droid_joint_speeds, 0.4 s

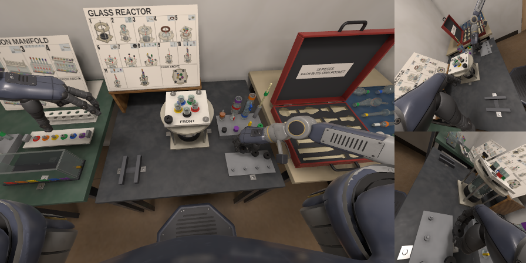R joints 79 86 -121 111 104 -32 -48, 364 -221 32, 0 0 -100, 44 90 1, 22, tips 15 28 124, 24 65 125, 6 64 125, -10 40 60, -21 40 54. L joints 80 79 -52 104 112 -100 -34, 368 295 294, 0 0 -100, -44 90 0, 96, tips 15 11 123, 24 -105 124, 6 -105 125, -10 -40 66, -22 -39 59. Torso joints 538. Base. Camera 101 -6 610, 54 -4 -84, -8 -100 0

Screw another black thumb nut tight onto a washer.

[-0.46, 0.29, 0.74, -0.08, 0.58, -0.73, -0.21, 0.92, 0.000, 0.000, 0.000, 0.000, 0.000, 0.000, 0.000, -0.002, 0.000, 0.000, 0.001, -0.003, 0.000, 0.001, -0.003, 0.00, 0.01, 0.00, 0.00, 0.00, 0.01, 0.00, 0.00, 0.000, 0.000, 0.000, 0.000, 0.000, 0.000, 0.000, 0.000, 0.000, 0.000, 0.000, 0.000, 0.000, 0.000, 0.000, 0.000, 0.000, 0.000, 0.000]
